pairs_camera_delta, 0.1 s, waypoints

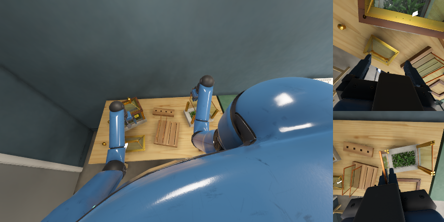R 209 -89 832, -7 33 94, 96 -23 15, 7. L -276 100 812, 0 54 84, 89 -39 25, 94. Base. Camera 957, 0 -54 -84

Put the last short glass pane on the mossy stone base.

R: position x=-1 y=+12 z=+18 rotation rx=+0.3 ry=+0.0 rz=+0.2 grip=-7 | L: position x=+0 y=-1 z=+1 | base forward=+1 left=+0 turn_left=+0.0
